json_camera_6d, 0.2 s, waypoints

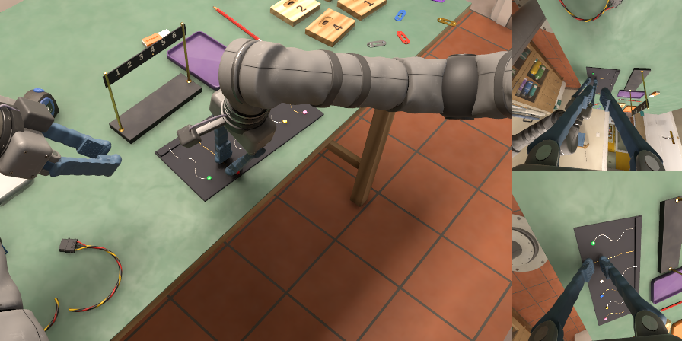R -45 -17 913, -18 43 88, -66 -72 22, 12. L -209 -18 736, 51 15 85, -59 -65 48, 14. Camera 748, 1 -60 -80
{"right": {"position": [-0.045, -0.017, 0.913], "rotation": [-0.731, 0.542, -0.414, -0.658, -0.721, 0.219], "gripper": 0.012}, "left": {"position": [-0.209, -0.018, 0.736], "rotation": [-0.625, 0.742, 0.244, -0.589, -0.653, 0.476], "gripper": 0.014}}

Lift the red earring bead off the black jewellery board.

{"right": {"position": [-0.043, -0.018, 0.909], "rotation": [-0.731, 0.544, -0.411, -0.659, -0.718, 0.223], "gripper": 0.013}, "left": {"position": [-0.209, -0.018, 0.736], "rotation": [-0.625, 0.742, 0.244, -0.589, -0.653, 0.476], "gripper": 0.014}}
